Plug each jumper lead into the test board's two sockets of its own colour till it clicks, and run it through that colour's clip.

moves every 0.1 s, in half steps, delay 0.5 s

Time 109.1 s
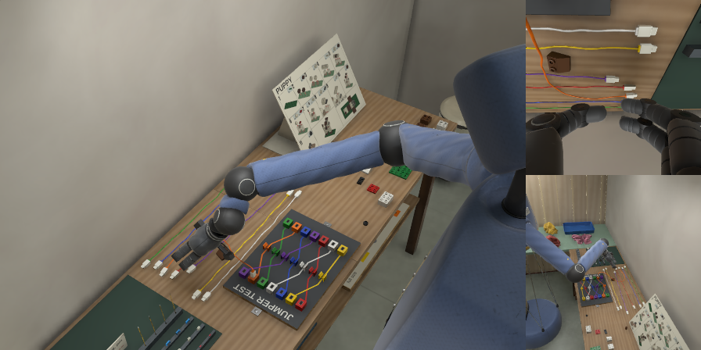C544 R444843523456586526453502412019t500478659i515520660m485520660e579762552

R471498507507410470500
R471498507503410473500
R473498508499412478500
R473500508497414481500
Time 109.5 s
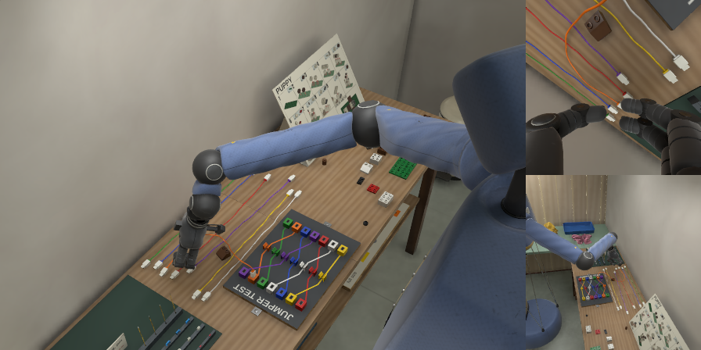C544 R438844525470594514520521404019t500478659i515520660m485520660e562748552

R475514507496422485500
R479532504494434489500
R488546501497460492500
R496550498
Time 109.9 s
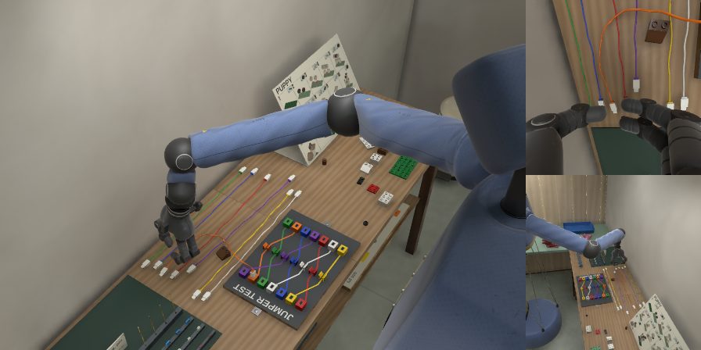C544 R432845527485599503579514440019t500478659i515520660m485520660e547737548

R503534499502498501500
R503510499
R501498498
hold
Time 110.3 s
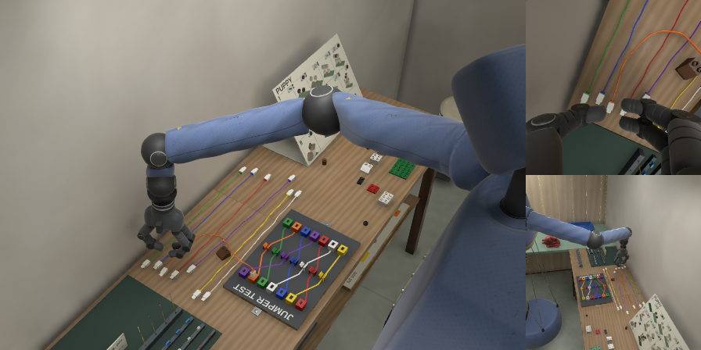C544 R428850528497600494599503489019t500478659i515520660m485520660e533734539

hold
hold
R509510515
R517522531
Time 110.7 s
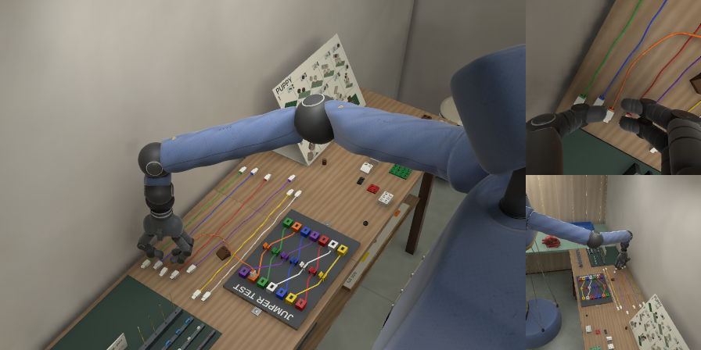C544 R428856529497600494600502491019t500478659i515520660m485520660e533736537

R519526532
R513522521
R505518504
R498514490
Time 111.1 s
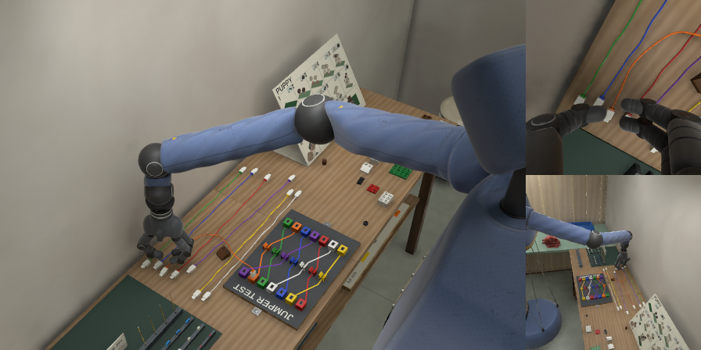C544 R427857528497600494600503491019t500478659i515520660m485520660e533736537

R491506476
R487500470
R484496467
R488498468
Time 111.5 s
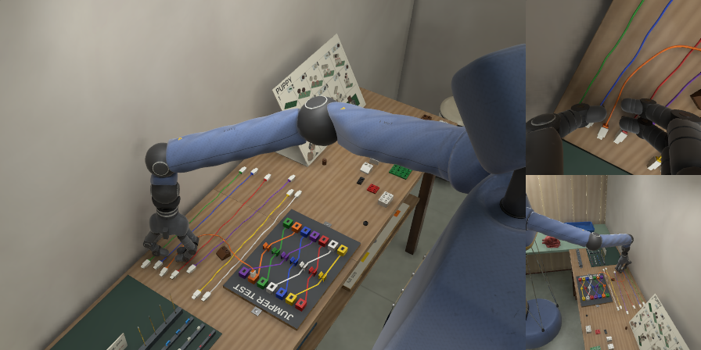C544 R431862535497600494600502491019t500478659i515520660m485520660e535739538

R492502474
R493506482
R496504489
hold
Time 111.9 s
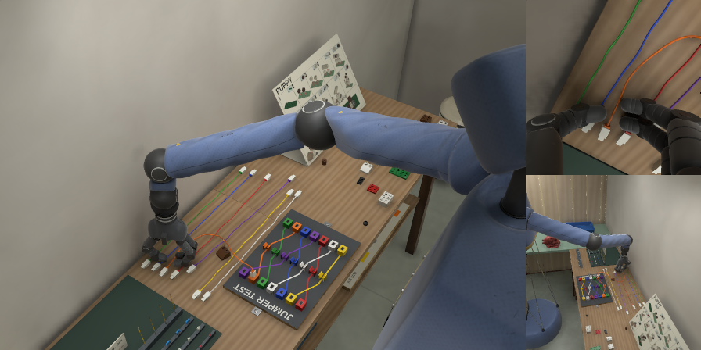C544 R428864530497600494600503491019t500478659i515520660m485520660e532740535

R502502496
hold
Ri500501501
R502504496
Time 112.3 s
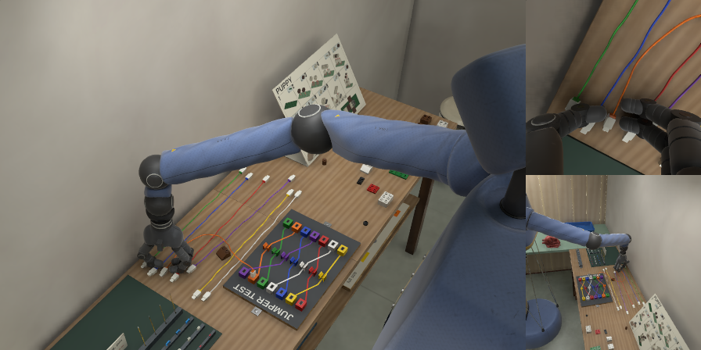C544 R426865526497600494600503491019t500479658i515520659m485520660e531741533

R502506496t500504501i500497501m500495500
Ri500496501
R502506496t500504501m500495500
Rt500499500i500496501m500495500
Ri500496501
Ri500499501m500499499
Rt500502500i500500501m500498499
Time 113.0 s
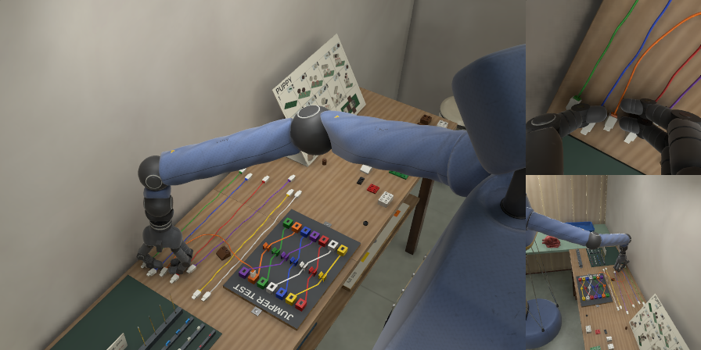C544 R426865526497600494600503491016t500480658i515519659m485518660e530741532

Rt500505499i500498500m500496498
R503504499t500507498i500497499m500495498
R503492499i500496499
R503478497t500506497m500494497
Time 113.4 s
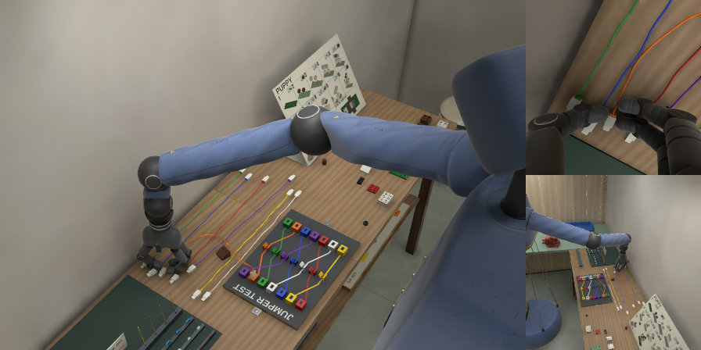C544 R426865526497600494600503491010t500481658i515514659m485513660e530741532

R503462497t500506497i500497499
R501452498t500507497m500493497
R501464498
hold
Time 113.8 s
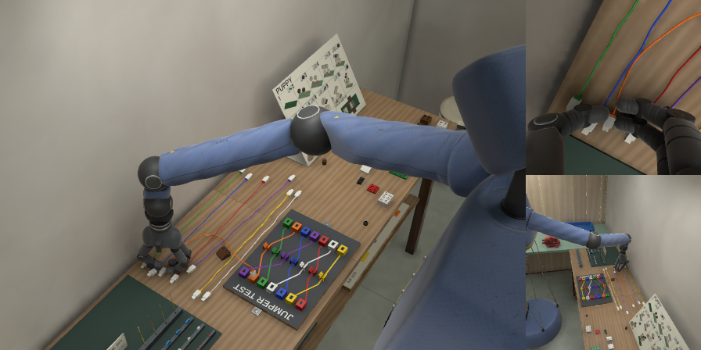C544 R426865526497600494600503491007t500483658i515512658m485513660e530741533

hold
hold
hold
hold
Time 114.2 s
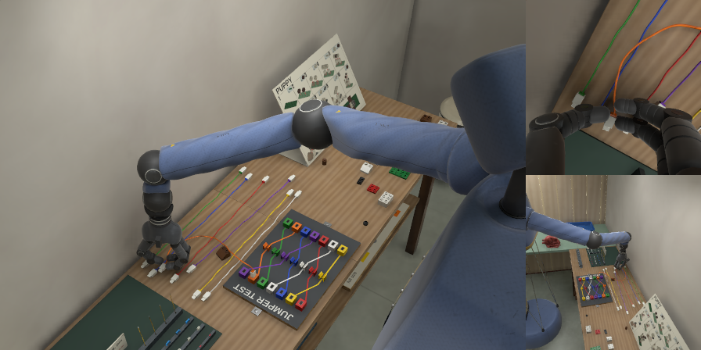C544 R426858526496600494600503491005t500484658i515510658m485513661e532737536

hold
R501498498
hold
hold
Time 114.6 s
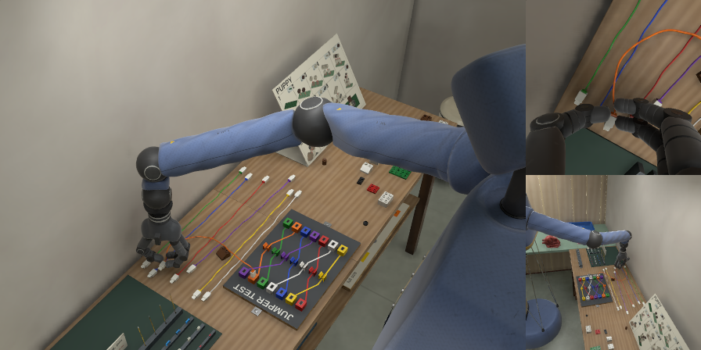C544 R426857526497600494600503491005t500484658i515510658m485514661e532737536

hold
R502466496
R503430493500506500500
R506400481502530496500
R510390463503554493500
R511390457504566491500
R511398457504568491500e482448501
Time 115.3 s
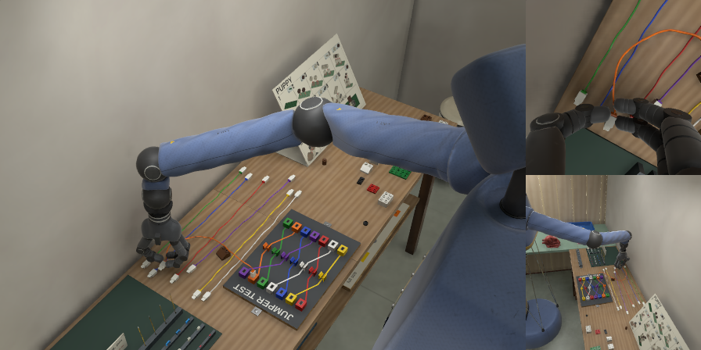C544 R426857526497600494600502491005t500484658i515510658m485514661e532736537

R509402456505568493500e475420502
R510402457505568493500e471398500
R512400457505568493500e469390495
R510400457505570493500e466388487
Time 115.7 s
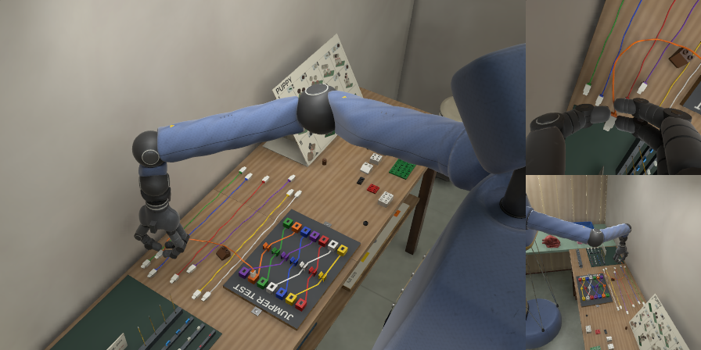C544 R428836521498600496594501465005t500484658i515510658m485514661e534728541

R512402453507572494500e469390482
R514402449509572495500e473394477
R514406445508572497500e474396471
R517420437507574499500e476414470
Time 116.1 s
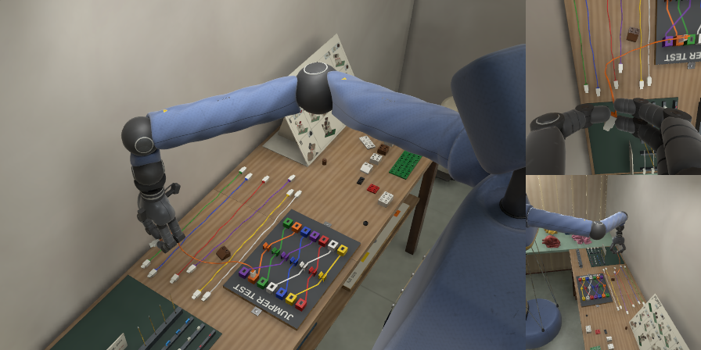C544 R430815513501600501565500424005t500484658i515510658m485514661e530708543

R519432432507576499500e477430468
R519444427506576501500e480430467
R521456424506572501500e478422460
R523462418505570502500e481436463
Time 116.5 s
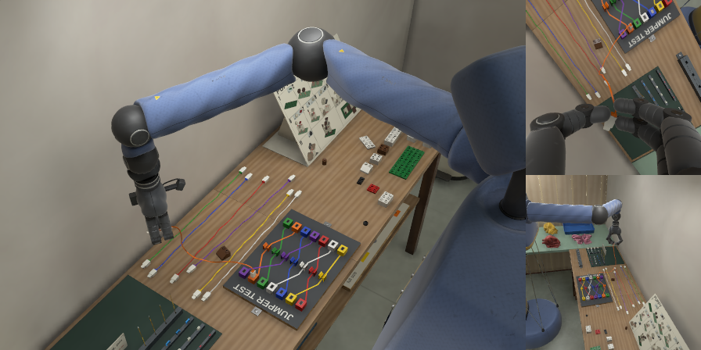C544 R433795503505600505517504402005t500484658i515510658m485514661e526684539

R523468418505570502500e484450467
R523476418505570502500e481466468
R523478423505570502500e481478470
R526508437507572503500e479486469
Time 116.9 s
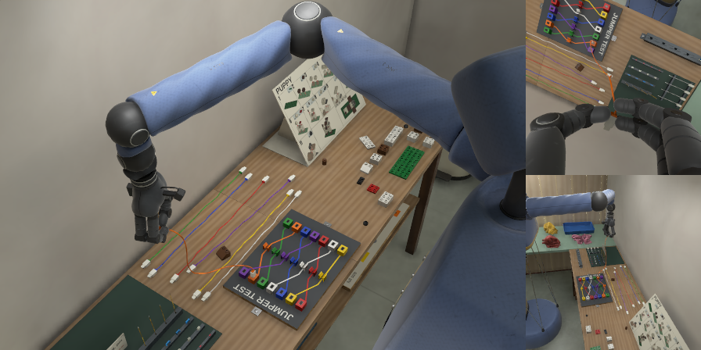C544 R437782489507600507462509408005t500484658i515510658m485514661e522667532

R531548459513576501500t500506497i500499500e476516476
R532582481515572500500e473538482
R529614508515562500500e470522469
R527634532515552500500e470536474
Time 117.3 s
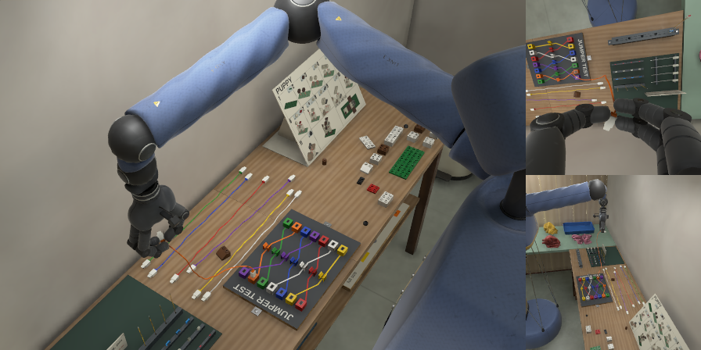C544 R443776472508599508421512440005t500484658i515510658m485514661e519658525

R529640539517548501500e474578490
R533636543517546501500t500505498m500492497e485600509
R543622556514538502500i500500501m500493497e501592522
R554602572512528503500e520572539
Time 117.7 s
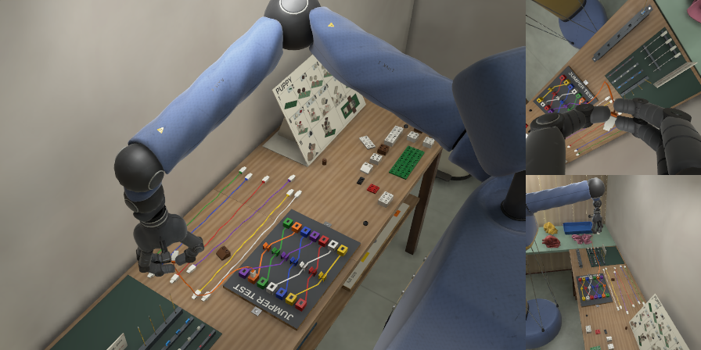C544 R449788466512598512401514490005t500484658i515509658m485514661e513661519

R564576583508518501500t500504498m500493497
R571554591505510502500i500501500e557550573
R573538596t500503498m500494497e568536578
R574532599t500502499i500501501m500495498e572518575
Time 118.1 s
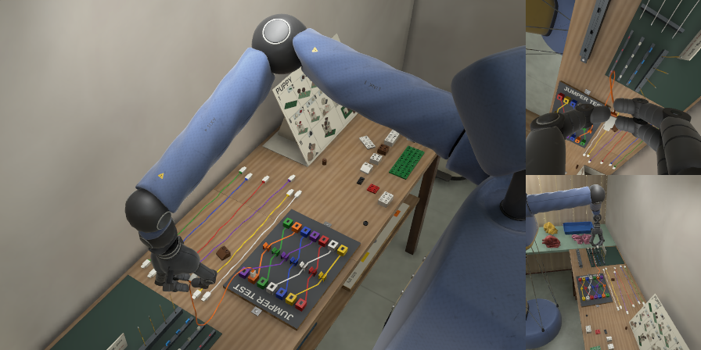C544 R456819475519597519404513527004t500484659i515509658m485514661e509679520

R573528598500500500500i500501501e572512569
R572530595e572510565
R569536587e574528561
R557536580e575550557
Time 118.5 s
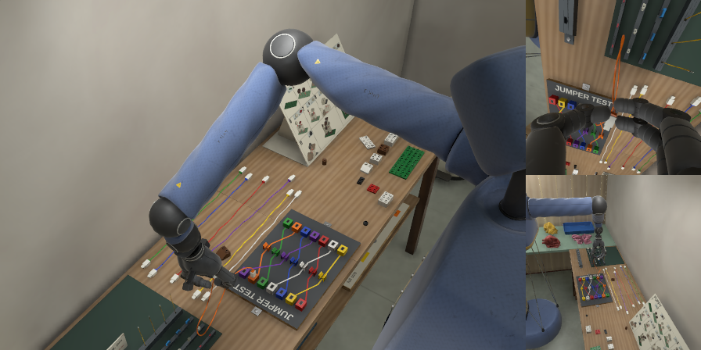C544 R470834494520596521408510539005t500484659i515510659m485514662e521688534

R545554557i500501500e557564540
R533556543t500502499
R528548536e537552521
R528528541e548550526
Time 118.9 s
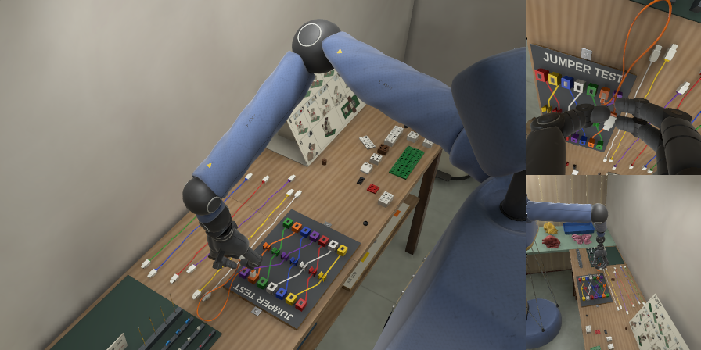C544 R485842516520596521408510539005t500484659i515511660m485513662e537690549

R529496548i500499500e552518530
R529476552m500495498e547490527
R530478557e547484527
R531488558e544486524
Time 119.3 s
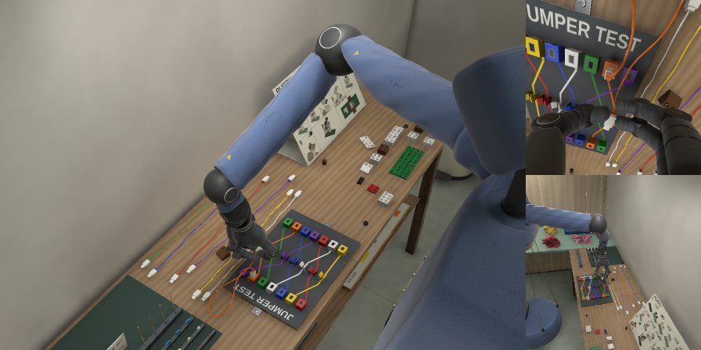C544 R494853528520596521408511539006t500484659i515512660m485513662e547702556

R531498553
R521496542i500501500
R513500521m500496498
hold
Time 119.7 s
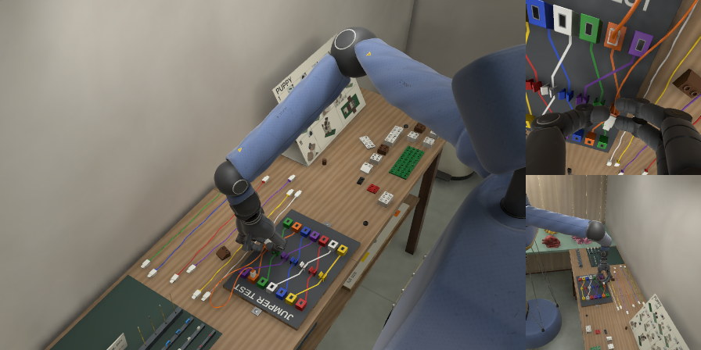C544 R500853539520596521408510539006t500484659i515511660m485513662e558702562

hold
hold
Ri500499500
R500498500503494499500m500495498
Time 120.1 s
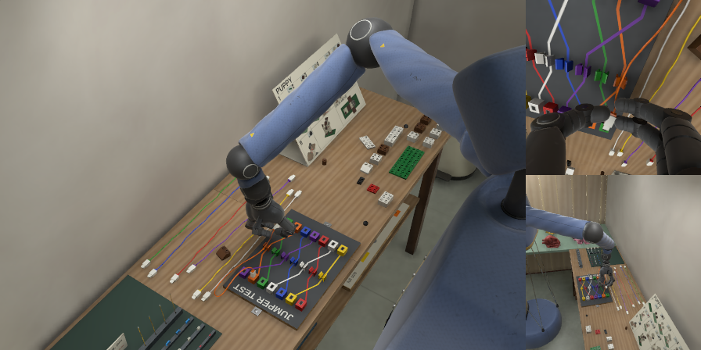C544 R506853550520596521408510539006t500484660i515511660m485513662e565701566

R502506505507482494500
R502512505508474492500
R501516503507478494500m500496498
R501518503506486496500i500501500
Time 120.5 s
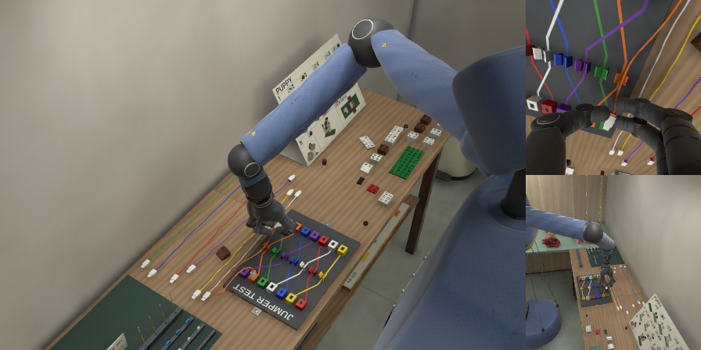C544 R506853550520596521408510539006t500484659i515512660m485513662e565701566

R502522501
R501520498e508530501
R498512499e517532505
R497504501e515526505
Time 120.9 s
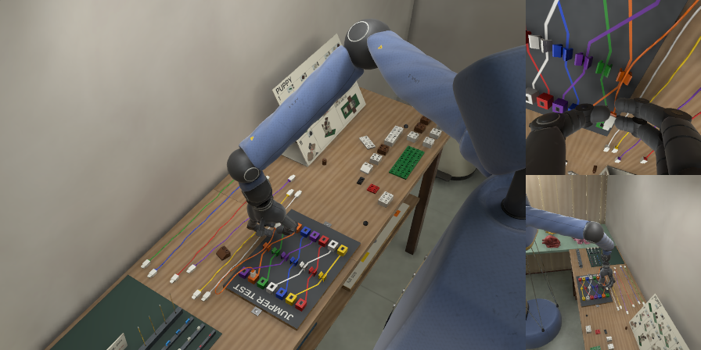C544 R506855552520594528404512527006t500484660i515511660m485513662e561702564

R498500499500504500500
R502498496500506500500
R505496493500508500500
R509496491500510500500t500503498i500499500
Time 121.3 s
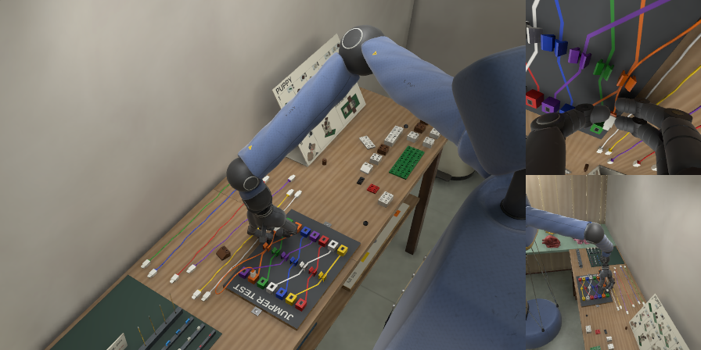C544 R506860552520593530404513523006t500484660i515512660m485513662e561707563

R511498490500512500500
R513498490502512501500
R516496489502514501500
R516496489500514500500
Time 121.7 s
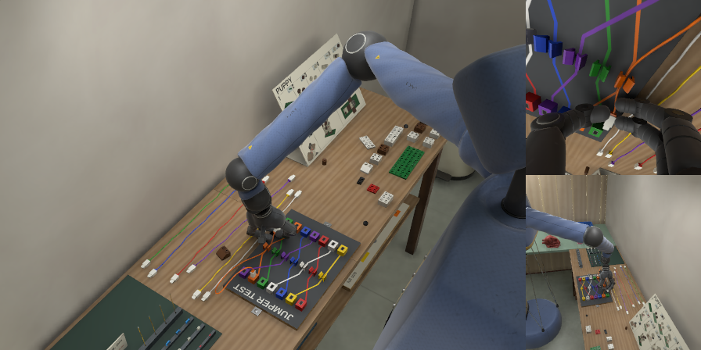C544 R506860553520593529404513526006t500484660i515512659m485513662e562709564

hold
R502498495i500501501
Rt500502499
hold
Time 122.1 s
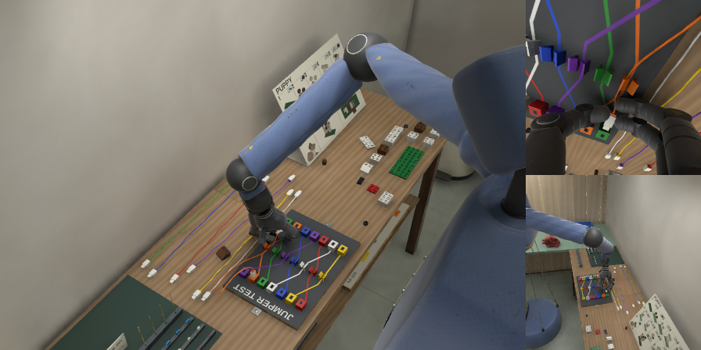C544 R509860551522593528407512534006t500484659i515511659m485513662e564710564

hold
R505494493496502505500
R510490491490502509500t500504498i500499499m500495497
R517488497492500508500t500509495i500494497m500490495
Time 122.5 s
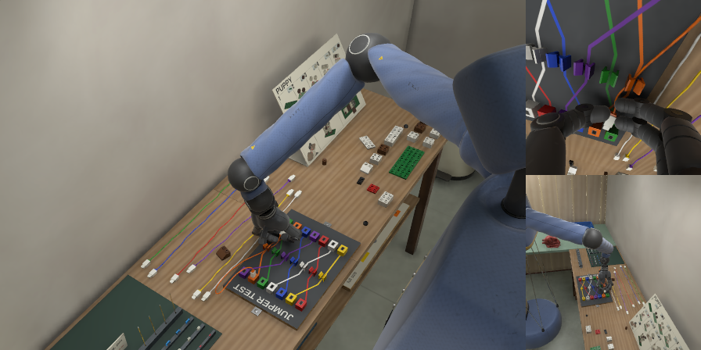C544 R510860550524594526409513539006t500484659i515511660m485513662e564710564

R521488503t500516490i500489493m500485491
R514490502t500520486i500487492m500481488
Rt500520486i500489494m500480488
Rt500520486
Rm500478488
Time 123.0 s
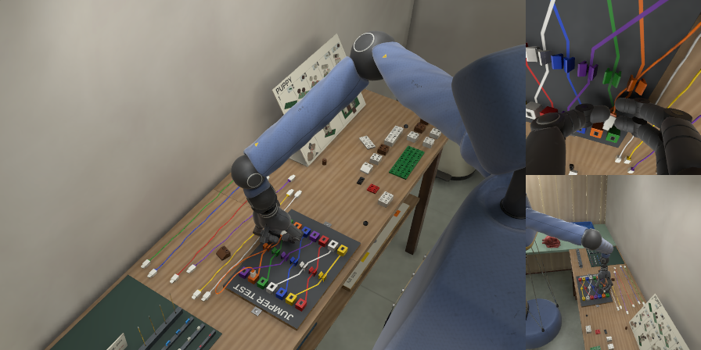C544 R512859549521595522409511539006t500484659i515511660m485513662e571709567

Rt500520486m500477487
Rt500520486i500494496
hold
hold
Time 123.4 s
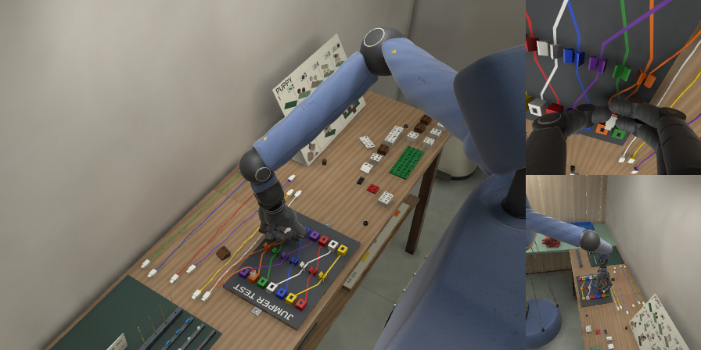C544 R514858550520596522408510539000t500486659i515502655m485514662e573709568

hold
hold
hold
hold
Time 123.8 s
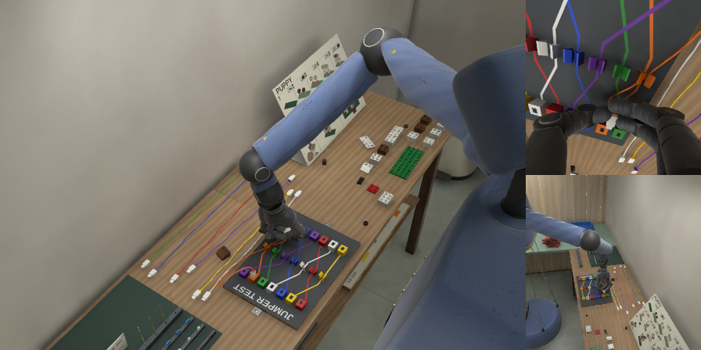C544 R514858550520596522408510539000t500487659i515502655m485515663e573709568

hold
hold
hold
hold
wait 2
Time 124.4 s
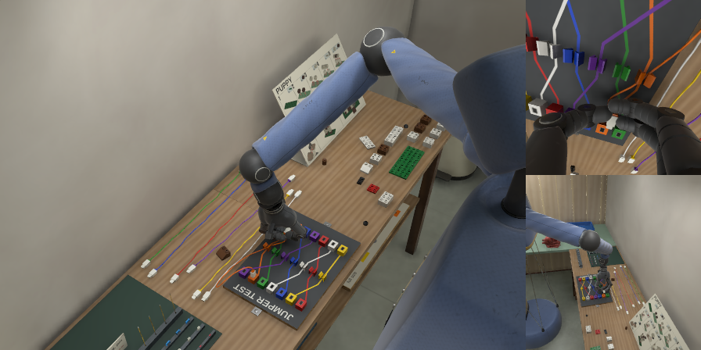C544 R514858550520596522408510539000t500487659i515502655m485515663e573709568

hold
hold
hold
hold
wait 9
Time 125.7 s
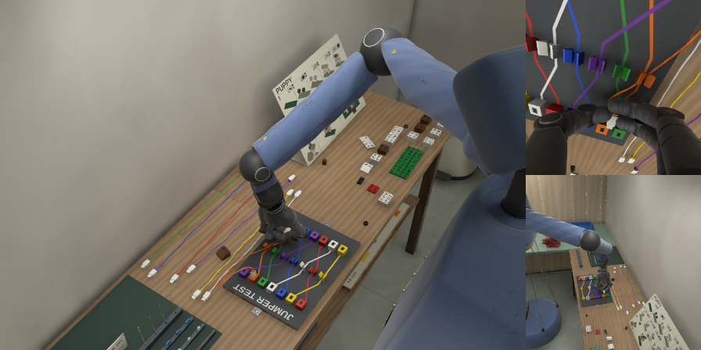C544 R514858550520596522408510539000t500487659i515502655m485515663e573709568

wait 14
R502488501495508517500e555492520
R503480503491516535500e615486538
R508476506491524546500e642484539
R508480506493528550500e654496533
R508482506494532552500e666510525
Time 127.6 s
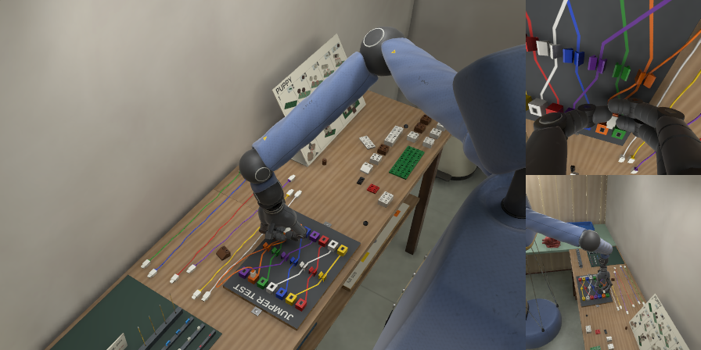C544 R514858550520596522408510539000t500487659i515502655m485515663e573709568

R508486506494534554500
R508484508491536555500
R509486509488536556500
R509486509487536560500e667548478
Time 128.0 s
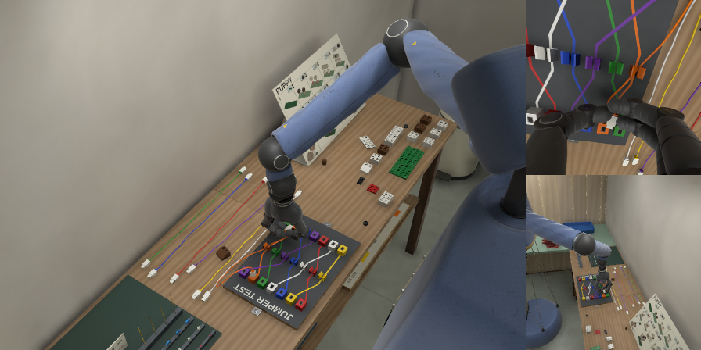C544 R514855551498599515414490550000t500487659i515502655m485515663e599705576

R512488508486538562500e646548471
R514488508487538560500
R514488508491536555500
R515492506498536549500
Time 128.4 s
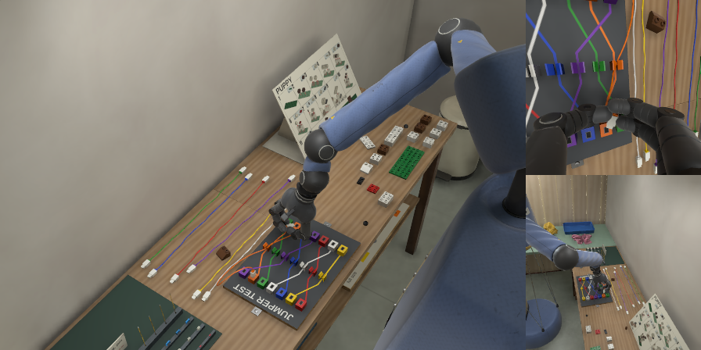C544 R514852553465593515439465571000t500487659i515501655m485515663e633712576

R516494503500538548500
R517494501500536548500e516578474
R518494504500534548500e498582475
R516496503500532550500
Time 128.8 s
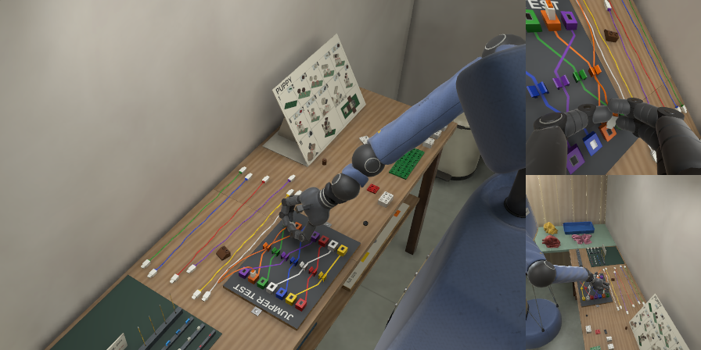C544 R516850555436574521477456587000t500487659i515501655m485515663e657722571

R516496503499530556500
R517496501500528555500
R518498499503522543500
R512496497505514528500e490570467
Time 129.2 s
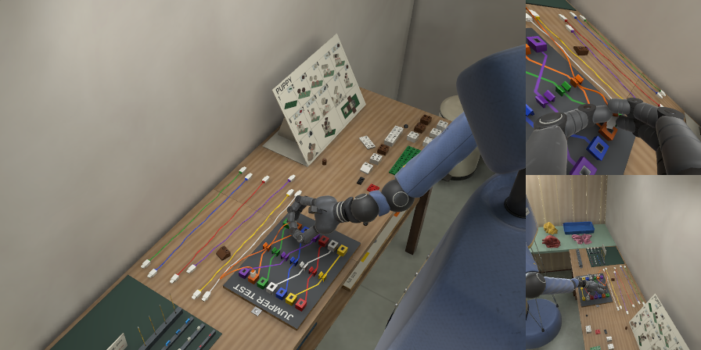C544 R519848556423551538515457589000t500487659i515501655m485515663e661737566

R506498496502508514500
hold
hold
hold
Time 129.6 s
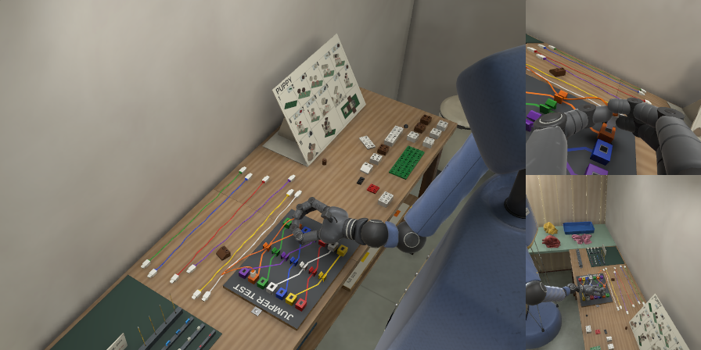C544 R522847558419524553546470583000t500487659i515501655m485515663e658756558

R501498498502500501500
hold
hold
hold
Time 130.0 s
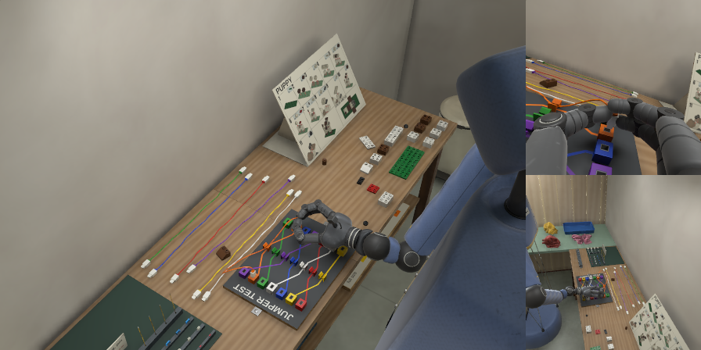C544 R523846558420516558553474581000t500487659i515501655m485515663e658761556

hold
hold
hold
hold
